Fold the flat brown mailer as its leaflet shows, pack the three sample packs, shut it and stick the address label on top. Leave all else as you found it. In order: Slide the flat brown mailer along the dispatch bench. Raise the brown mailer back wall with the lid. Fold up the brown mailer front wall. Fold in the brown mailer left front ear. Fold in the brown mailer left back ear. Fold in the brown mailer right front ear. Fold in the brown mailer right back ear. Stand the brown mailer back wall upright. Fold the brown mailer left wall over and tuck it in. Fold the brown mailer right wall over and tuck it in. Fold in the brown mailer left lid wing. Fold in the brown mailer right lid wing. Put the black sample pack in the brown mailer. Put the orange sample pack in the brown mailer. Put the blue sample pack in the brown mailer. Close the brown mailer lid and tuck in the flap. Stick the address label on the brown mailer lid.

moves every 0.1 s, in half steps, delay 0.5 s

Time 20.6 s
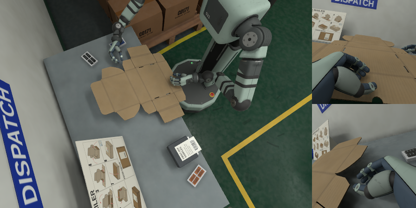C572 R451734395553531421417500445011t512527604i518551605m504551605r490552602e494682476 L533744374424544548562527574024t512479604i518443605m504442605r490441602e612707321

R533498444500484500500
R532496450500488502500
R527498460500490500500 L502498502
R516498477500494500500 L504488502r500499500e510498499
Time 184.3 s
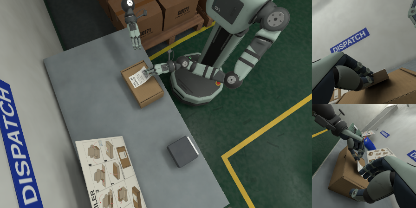C572 R481709403511593465519463409035t512515605i518563605m504563605r490564602e498623471 L494719367419559494549572549000t513466604i520458605m505455605r492464547e603700349

L491498491521502466500t500499500m500501500e502496494
L489496491523500464500t500499500m500500499e493512513
L491500491525500462500m500499500e477520530
L495502492527500458500t500502499i502491502m500496500e456514545
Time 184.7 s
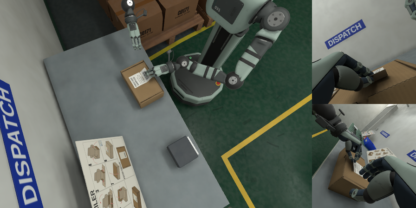C572 R481709403511593465519463409035t512515605i518563605m504563605r490564602e498623471 L494722367425566497555564553000t513467605i520459605m505455605r492464547e604699347

L495506492528500454500t500507499i501484501m500491500r500501503e435502555
L495510494530502452500t499510498i501480499m500487500r500501504e420474548
L496510496528504454500t498512498i500486499r500501505e415440529
L498506500523504462500t498510498i499494499m500496500r500501505e429424514
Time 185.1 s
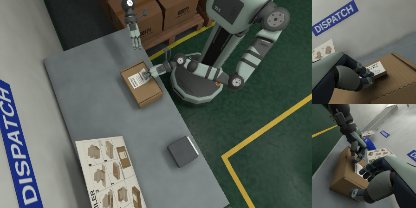C572 R481709403511593465519463409035t512515605i518563605m504563605r490564602e498623471 L492722366442581509568542561000t513469605i520460605m505454605r492464547e604699347

L502502502514502479500i499500500m500499501r500501504
Lt499503501m500499502r500500503
L508500503t500496501m500498501r500500501
Lt501489500i500503499m500501500r500500499
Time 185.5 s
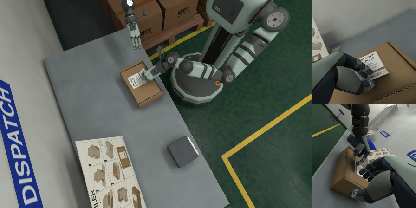C572 R481709403511593465519463409035t512515605i518563605m504563605r490564602e498623471 L491723365470592527575505566016t514476604i521448606m505446605r492465549e592699356

Lt501486498i500505499m500503499r500500497
hold
L504504502t501495499r500500498
Lt500501500i500499500m500501500r500500498
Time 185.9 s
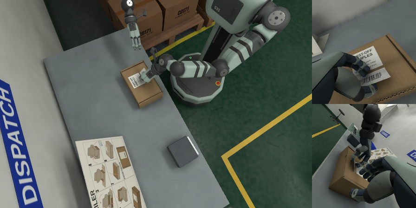C572 R481709403511593465519463409035t512515605i518563605m504563605r490564602e498622471 L491724364486592538574485565028t512484603i520442605m505444604r492466555e583689358

Lt500504502m500500501r500500498
Li500498501
L506504502t500505501i500497501m500499501r500500501
L508504505t500506501i500496501m500498501r500500504
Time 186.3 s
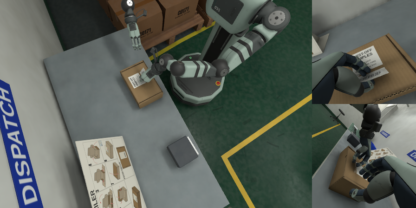C572 R481709403511593465519463409035t512515605i518563605m504563605r490564602e498622471 L491724364486592538574485565014t513471602i520446604m505443604r492466553e583689358

L509504507t500510501i500493500m500495501r500500505
L509504507t500505501i500497500m499498501
L507504507t500506500i500496500m499496501
L507504507t500502500i500499500
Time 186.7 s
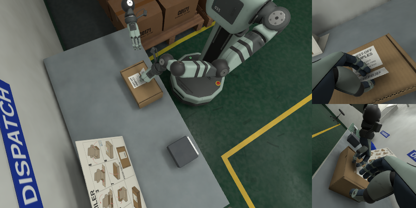C572 R481709403511593465519463409035t512515605i518563605m504563605r490564602e498622471 L491724364486592537574485565016t513473603i520445604m506443604r492466550e583689358

L509504507t500505500i500495500m499494501
L509504507500502498500t500502500i500498500m500497502
L510504505t500505500i500495500m500494501
L508504505t500502500i500498500m500497501
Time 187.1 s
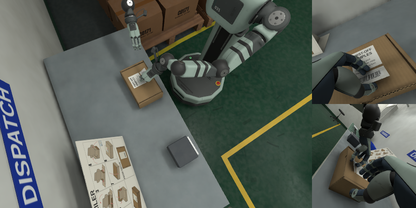C572 R481709403511593465519463409035t512515605i518563605m504563605r490564602e498622471 L492723365486592537575485565029t513481604i520439605m506439604r492466555e583689358

L507506507t500505500i500495500m500494501
L509504507t500502500i500498500m499496501
L509504507t500505500i500496500m499493501
L508504505t500502500i500499500m499496501
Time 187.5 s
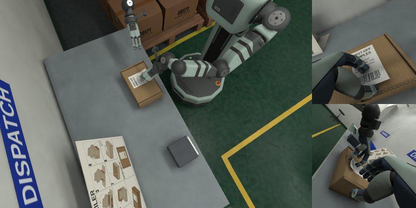C572 R481709403511593465519463409035t512515605i518563605m504563605r490564602e498623471 L493723366486592537575485565037t513485604i520436605m505434605r492466555e583690358

L508504505t500505500i500496500m499494501
L508504505t500502500i500498500m500496501
L508504505t500505500i500495500m500493501
L508506505t500507500i500493500m500490500
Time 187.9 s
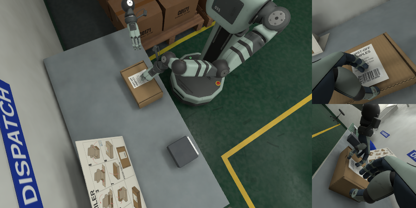C572 R481709403511593465519463409035t512515605i518563605m504563605r490564602e498623471 L494723367486592537575485565046t513489604i520432605m505430605r492466556e584690358

Lt500508500i500493500m499489500
Lt500505500
Lm499490500
hold
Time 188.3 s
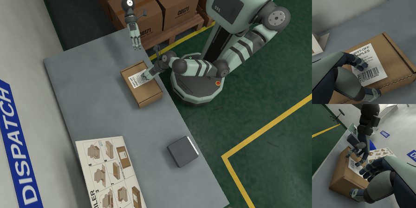C572 R481709403511593465519463409035t512515605i518563605m504563605r490564602e498623471 L495722367486592537575485565053t513493604i520428605m505426605r492466556e584691359

L502504500t500499500m500497500
L502494500t500494500i500503500m500502500r500500499
L502486500t500492500i500504500m500504500r500500497
L502476500t500492500i500504500m500506500e491476491
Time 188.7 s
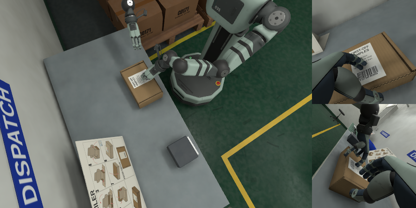C572 R481709403511593465519463409035t512515605i518563605m504563605r490564602e498623471 L495722368486592537575485565066t512500605i520421605m505422605r492466556e584691359

L498472498496504500500t500492500i500505500m500507500e489468487
L490478495488512501500t500501500i500502500m500501500r500500502e487460487
L483484493480520500500t500499500i500504500m500503500r500500503e487454485
L477490488472526500500t500497500i500502500r500500502e485446487
